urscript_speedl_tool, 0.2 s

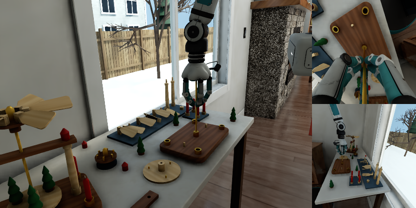R 138 257 782, 0 100 0, -46 0 -89, 16, tips 0 -15 146, 14 -4 147, 9 13 147, -9 14 146, -14 -4 147. Base. Camera 423, -2 31 95, 100 5 0

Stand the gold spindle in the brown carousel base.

speedl(in_tool([0.000, 0.000, 0.000, 0.00, 0.00, 0.00]), a=5)
rq_move(220)
set_thumb([0.000, 0.000, 0.000])
set_index([0.000, 0.000, 0.000])
set_middle([-0.005, -0.003, 0.000])
set_ring([0.006, -0.010, 0.001])
set_little([0.000, 0.000, 0.000])
set_base([0.000, 0.000, 0.00])
